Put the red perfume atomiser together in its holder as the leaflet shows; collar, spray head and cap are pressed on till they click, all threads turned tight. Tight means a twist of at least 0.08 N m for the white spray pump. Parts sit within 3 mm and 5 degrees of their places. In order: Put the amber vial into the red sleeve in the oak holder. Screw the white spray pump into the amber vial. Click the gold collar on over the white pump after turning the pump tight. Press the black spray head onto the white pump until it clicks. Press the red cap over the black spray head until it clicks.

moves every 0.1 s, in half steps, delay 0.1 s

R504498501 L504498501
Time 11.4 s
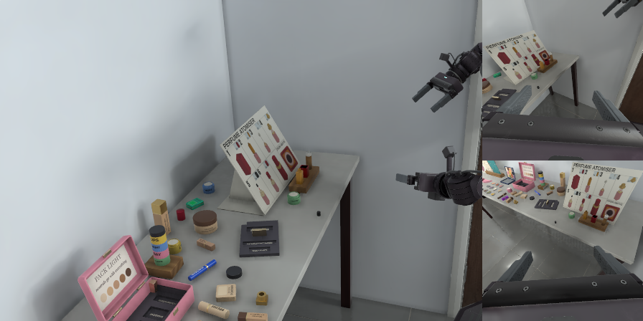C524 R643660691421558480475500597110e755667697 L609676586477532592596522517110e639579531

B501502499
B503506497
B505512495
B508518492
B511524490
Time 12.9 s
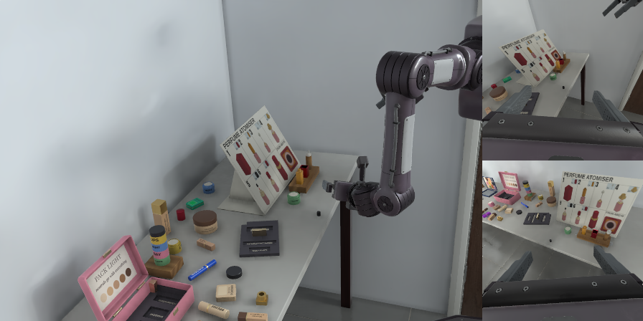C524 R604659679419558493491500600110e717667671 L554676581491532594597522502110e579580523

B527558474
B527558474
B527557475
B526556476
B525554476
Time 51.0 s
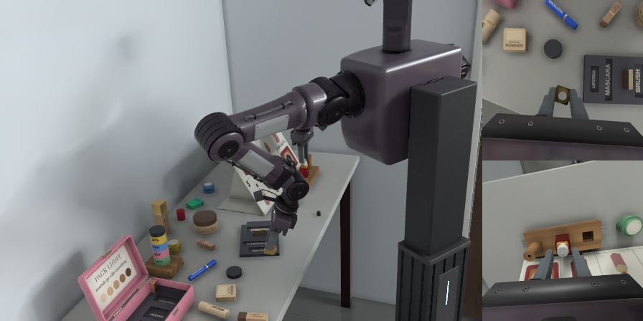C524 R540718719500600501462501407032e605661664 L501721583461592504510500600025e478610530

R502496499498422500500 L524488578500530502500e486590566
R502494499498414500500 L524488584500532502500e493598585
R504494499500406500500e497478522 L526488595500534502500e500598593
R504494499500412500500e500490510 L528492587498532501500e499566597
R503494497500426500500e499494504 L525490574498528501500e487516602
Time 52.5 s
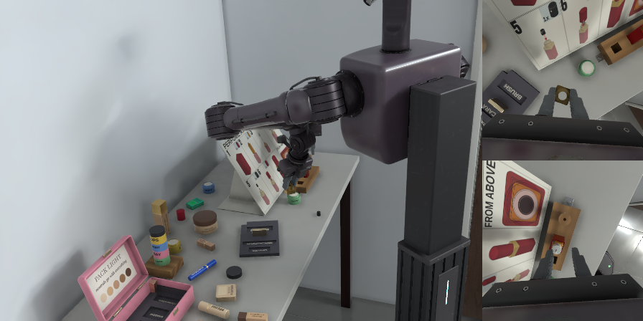C524 R546711720499600505600501499032e603660664 L522712658480592534586500551025e476625595

R608482514520484501500e543556441 L534484603500536500500e524504545
R609486517522482501508e560550451 L534486603500536500500e527498550
R609488517522482503500e572544460 L535486601502538500500e531490551
R605488516522482503500e577538463 L535486601502538500500
R604488513522482503500e582532467 L533486601500538498500
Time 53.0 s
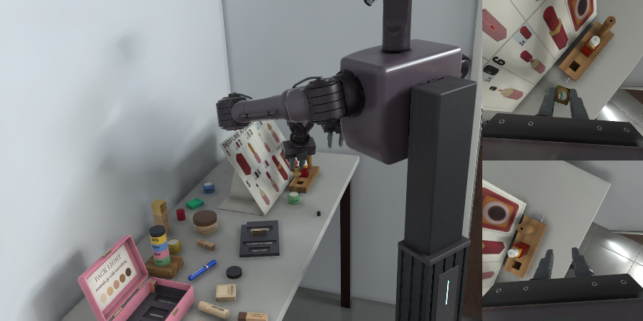C524 R574707724494597524599503515032e615675646 L531708687493592539598500518025e483624609

R604488513522482503500e585526465 L531490598500536498500
R601488515522482503500e580518466 L530492594502534500500
R588490511520484501500e569512472 L525500574502528500500
R566492508514488501500e552506482 L514506545500518500500
R538496503508494500500e533500492 L504508517500510500500
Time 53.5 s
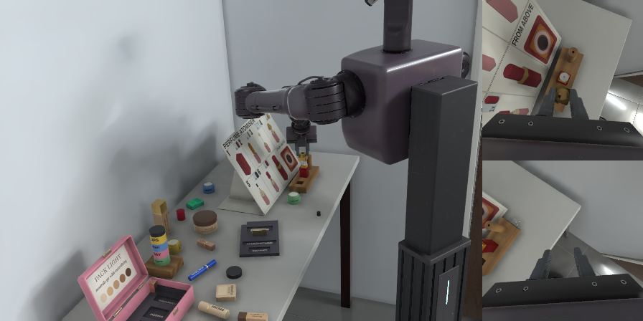C524 R601704728486590541595500531040e635681635 L539707712505592539599500487025e495622623

R515496499504498501500e518500500 L499504504
Re507500506
L499498496
hold
L503498505
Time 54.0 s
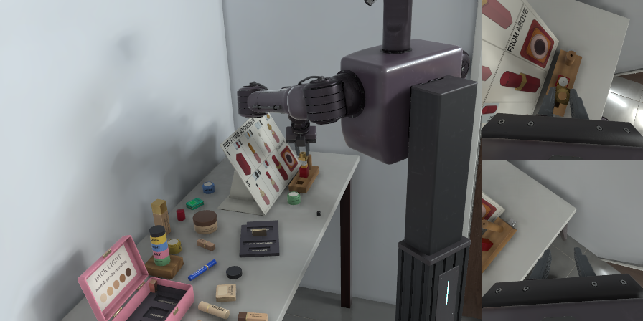C524 R604704729485589543594500533040e640681634 L539708713506592539599500485025e497622625

L505500520502502500500
L506504526
L504510524
L504516516
L503524505
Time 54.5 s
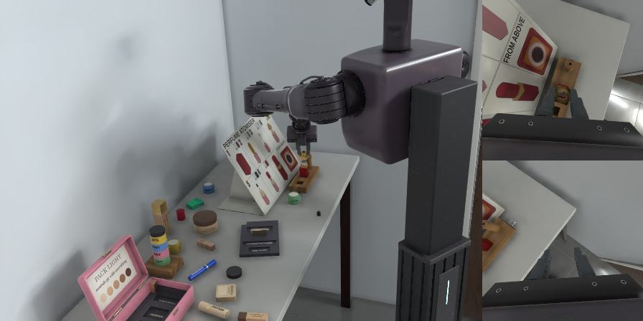C524 R604704729485589543594500533040e639681634 L540710719507592539599500484025e502623628

L500530498
R499498496 L499528496
L499520498
L498510500500496500500
L499502498500494500500
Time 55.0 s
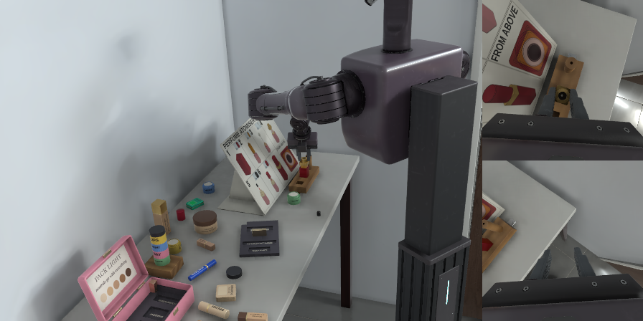C524 R604704729485589543594500533040e640681634 L541717720506592540599500484025e505626629

L497498497
L497498495502502500500
L499500494500510500500
L503500495500512500500
hold
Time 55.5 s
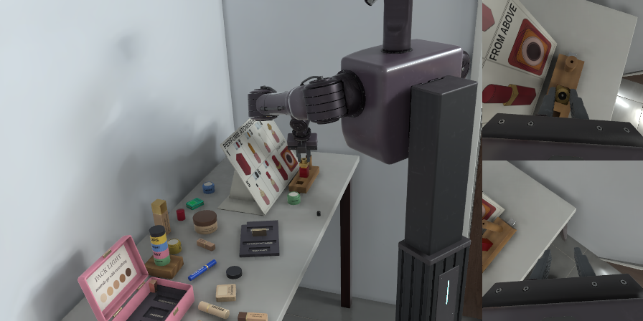C524 R604704729485589543594500533040e640681634 L541718719507592540599500483025e505627629

L502500499
L499500498500496500500
L497500497500494500500
hold
hold
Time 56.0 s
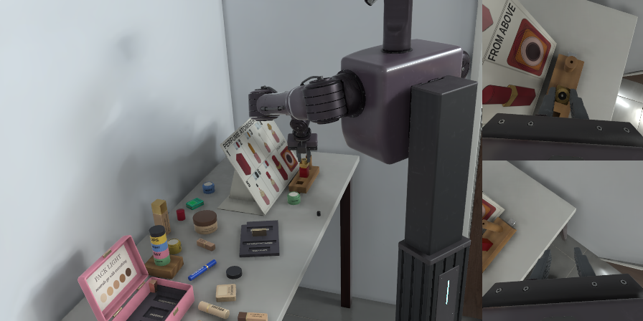C524 R604704729485589543594500533040e640681634 L541718720507592540598500483025e505627629

hold
hold
hold
L497498495
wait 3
L499504496
L499512498
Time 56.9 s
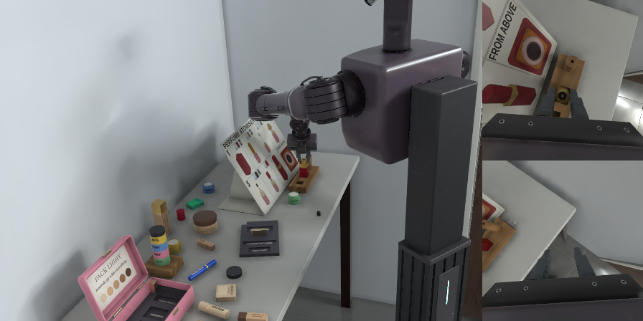C524 R604704729485589543594500533040e640681634 L540718719507592540599500483025e505627629

L499516498
L499520496
L499528496
L499534496498500500500
hold
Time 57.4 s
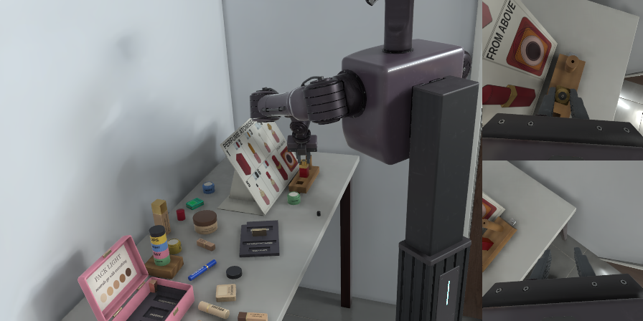C524 R604704728485589543594500533040e640681634 L540720720507591541599500483025e505628629

L499526494
L499514494
L498502493
L499490494
L500480492
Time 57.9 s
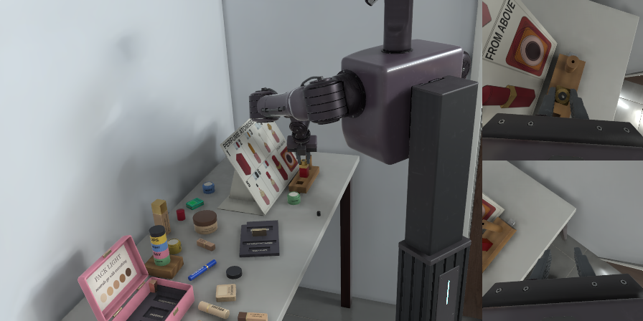C524 R604704729485589543594500533040e640681634 L540720720507591540599500483025e505628629

L500478492
hold
hold
hold
L499506496
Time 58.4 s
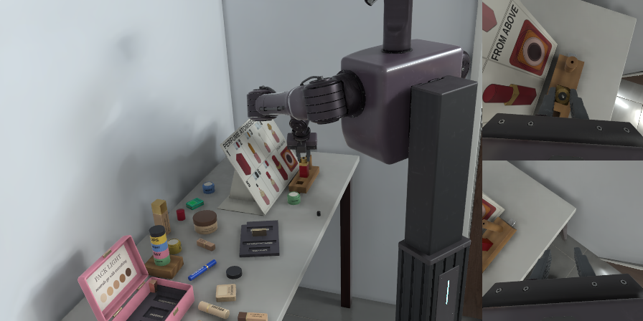C524 R604704729485589543594500533040e640681633 L540717719507591540599500483025e504627629

L499512496
L501516496
L499514496500500500513
L499508496
hold
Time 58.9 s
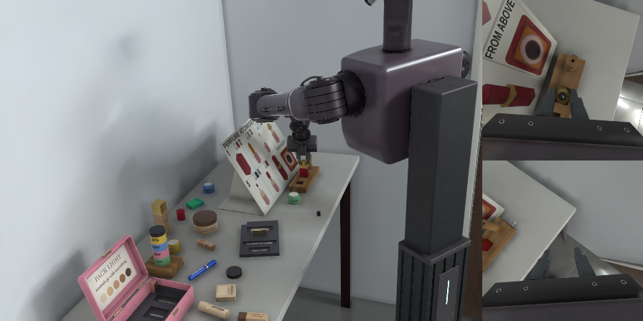C524 R604704729485589543594500533040e640681634 L540720719507591540599500483025e505628629

hold
hold
hold
R497498495500498498494 L499502496
R486502480500494498500 L499484496
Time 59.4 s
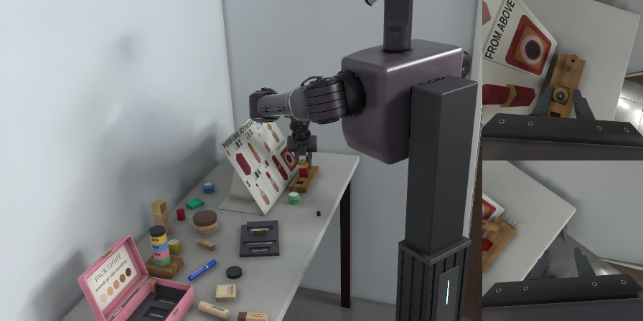C524 R604704729485589543594501533040e640681634 L540720720507591540599500483037e505628629

R473508460500488500500 L498462493
R458512438500480500500 L486448480500496500500
R447516421500474500500 L475446461500490500500
R443518414500470500500e540498473 L458452436502484500500
R441518413498470500500e544496482 L444458420502480500513
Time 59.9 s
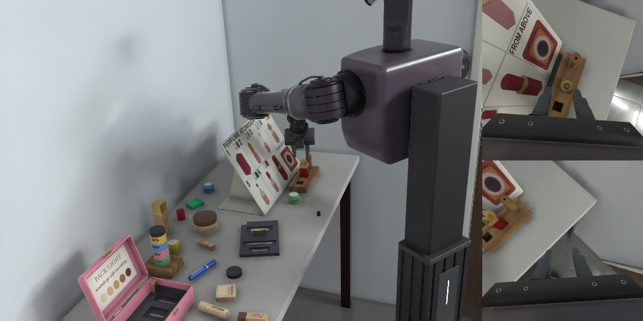C524 R594707715478589540587500549034e646681628 L536709714505591540599500488038e498624626

R439520415498470500500e552490496 L435466412500478500500
R438520417500470500500e559488511 L435470412500476500500
R441520415500470500500e555486520 L435474412500476500500
R443520416500470500500e543486527 L433474411500474500500
R443520416498470500500e533488535 L431474413500472500500
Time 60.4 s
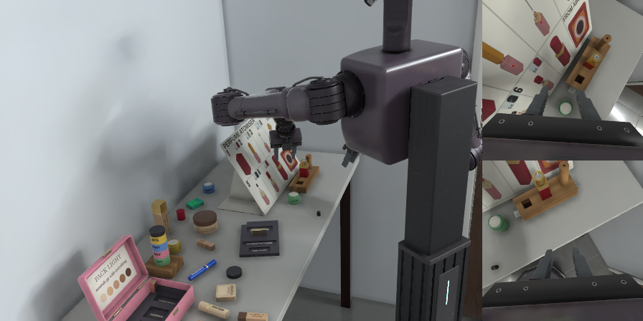C524 R578712694470590532572499569034e661679627 L521701693496591541600501508051e479619606

R441520413498470501500e521488540 L428476414500470500500
R443520414500470502500e510490542 L426476416500468502500
R443522414500470500500e498496541 L423478419501466502500
R443524416500470500500 L420482425502466500500
R442528418498470500500 L413486427500466500500
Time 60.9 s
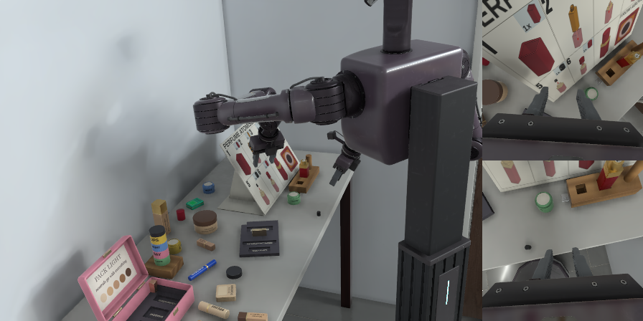C524 R561719668462590521547499588034e667675638 L498694668482590539592501539051e470615583

R446534425498474500500 L407492434500468500500
R450536436500478502500 L402496445500470502500
R466538461500486502500e474502522 L398502454500472502500e501488445
R481534485500492502500e482502508 L398508464500474500500e502490457
R495520497e491500504 L396518478502472500500e501500480
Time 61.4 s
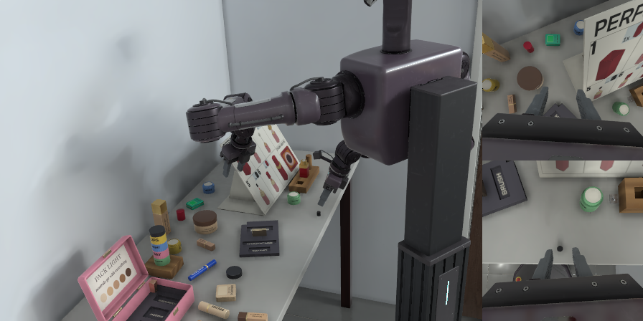C524 R548729652459590513529500596034e660675648 L471694652472590533577501564051e468612562

Re496500501 L397528491501470502500
L400540506501466502500
R502498500 L406550520501464502500
L414556530501466502500
L422562534501466502500
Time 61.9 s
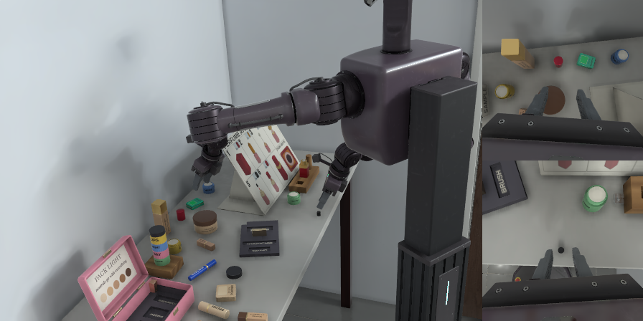C524 R547730652458590512528500596034e659675649 L443705653462590524554500584051e468615564

L430568534501468502500
L438570532502474500500
L457562522502484500500
L478548513501492502500
L495526505
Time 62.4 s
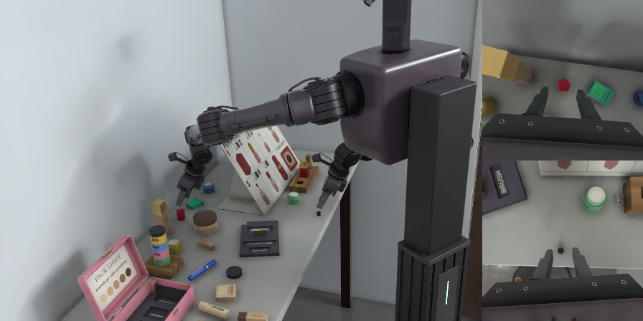C524 R547730653458590512528500596034e659675649 L425723661458589515533500594051e472624584

hold
hold
hold
hold
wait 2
L504498501
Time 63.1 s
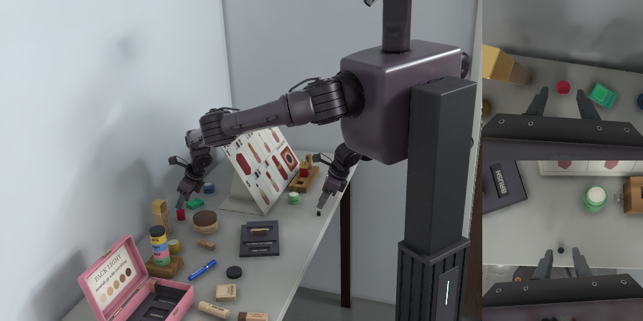C524 R547730653458590512528500596034e659675649 L425725661457589515532500595051e473627586

L506496501
L506496501
hold
hold
R497516497500500500490 L498514501500500500491
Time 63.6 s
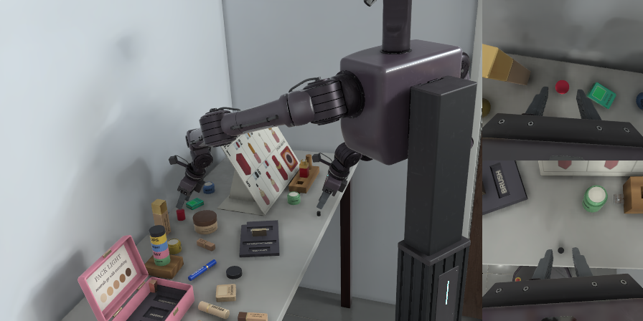C524 R547730653458590512528500596034e659675649 L425725662457589515532500595051e473627587

R492534498 L493528502
R490540500 L491536502
R490538500 L491536502
R494522499500500500500 L493534502500500500500
R500506498500500500476 L493528502
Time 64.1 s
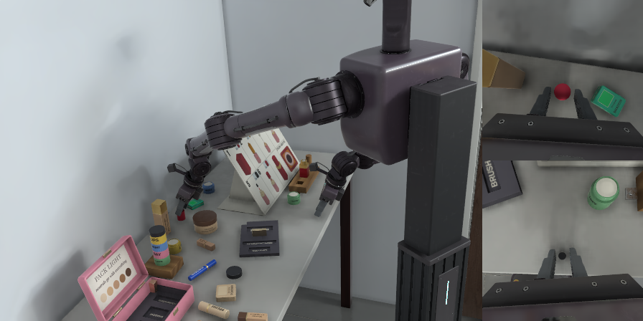C524 R545739652459590512528500596024e656675652 L423734663457589515532500595042e476631591

L498516501
hold
R502498499
L502496499500500500460
hold
hold
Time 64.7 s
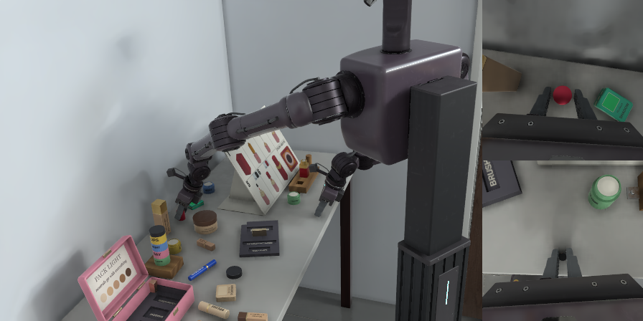C524 R545739652459590512528500596012e656675652 L422737663457589515532500595042e478634594

hold
hold
hold
hold
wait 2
R502482500 L505474497500502500500
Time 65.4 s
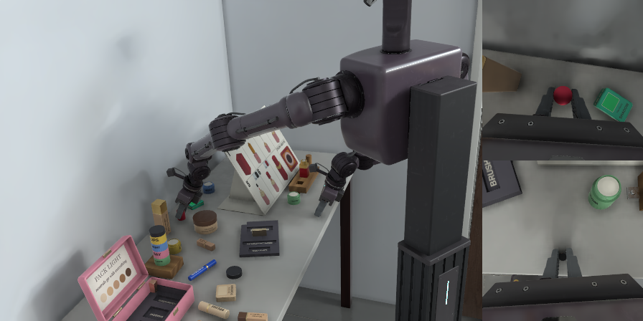C524 R545739652459590512528500596012e656675652 L422737663457589515532500595029e478634595

R502464507500502500500 L510450494500504500500
R501454529500508500500 L529430484500514500500
R501452554500512500500 L552420474500526500500e463442425
R501452579500516500500 L566416467500532500500
R500456591500520500500e468516470 L573420464500536500500
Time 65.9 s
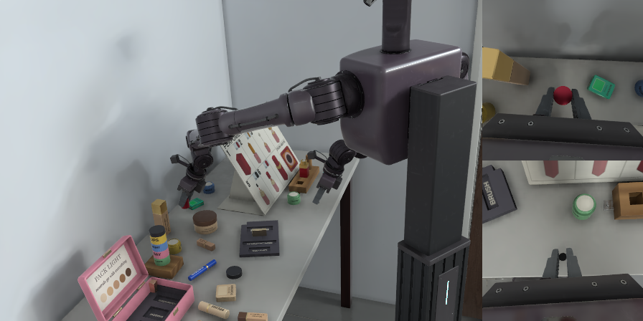C524 R544730659459590514533500594012e656676649 L427723660459589520542500591029e471624582

R500460599500522500500 L577426465498538500500
R500462599500522500500 L582428467498536500500
R500462601500520500500 L590434471500534500500
R500462601500520500500 L595440476500532500500
R500462601502522500500 L602450488500528500500
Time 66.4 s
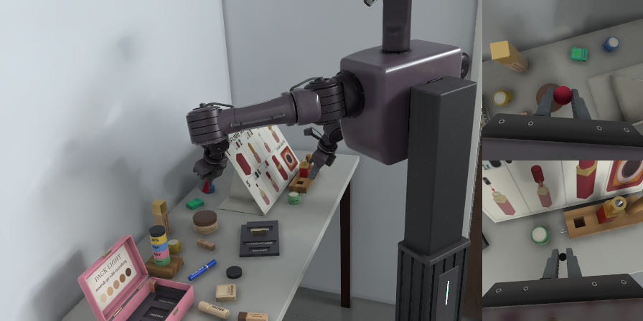C524 R544719688463590522552501585012e645679644 L451702650468589533572500570029e468613559

R500466599502522500500e447492524 L609464502498526500500
R501470595500520500500e452488529 L611478517498528500500
R502476585500518500500e462484536 L610488531500532500500
R502488560502514500500e482486533 L609498541500532498500
R503500532e496490524 L606510547500528498500
